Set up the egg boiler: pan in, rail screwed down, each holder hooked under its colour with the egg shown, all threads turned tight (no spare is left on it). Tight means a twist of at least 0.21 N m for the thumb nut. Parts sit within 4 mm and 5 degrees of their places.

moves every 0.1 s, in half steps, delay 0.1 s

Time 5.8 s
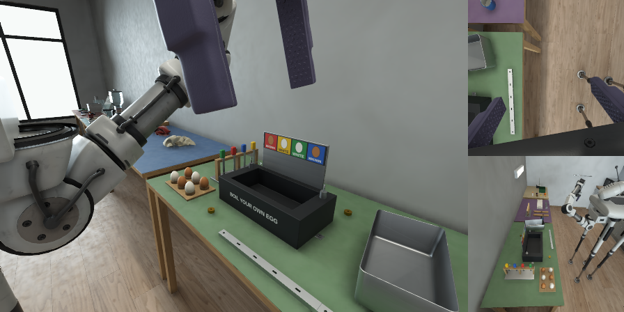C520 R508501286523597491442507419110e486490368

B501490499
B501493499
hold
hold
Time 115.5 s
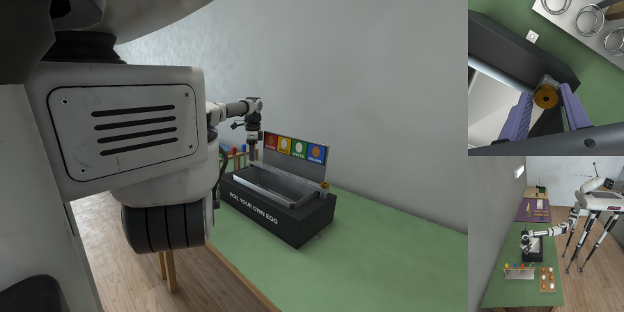C520 R520584480499600500489499599037e472526403

R500500500500426500500
hold
R500500500
hold
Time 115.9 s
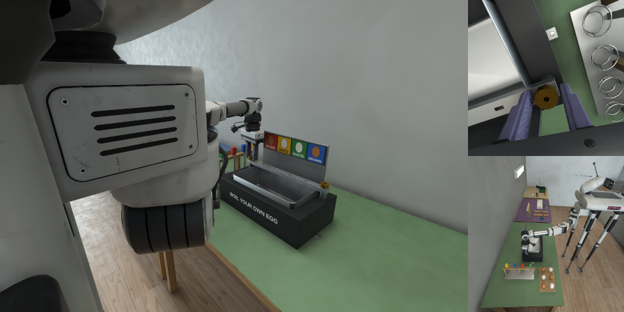C520 R520584480499600500448499585037e472526403

R500500500500500500485
hold
R500500500500508500500
R500500500499550502500
R501500498499596502500
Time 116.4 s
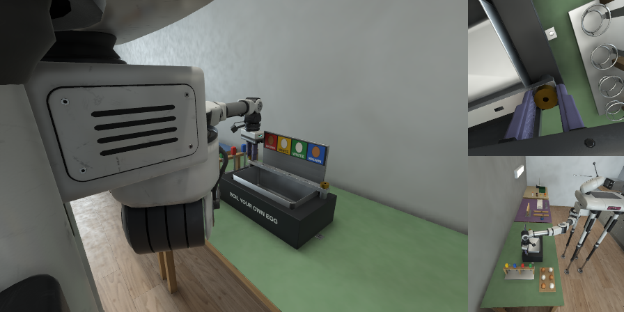C520 R520584480499600500460499592028e472526403

R500500500500618500500
R500500500498622499492
R500500500498624499500
R500500500500616500510
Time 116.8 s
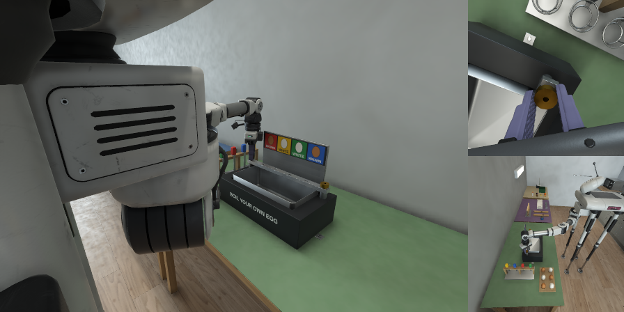C520 R520584480499600500544500590027e472527403

R500500500500574500500
R500500500500520500500
R502500501500456500500
R500500500500406500500
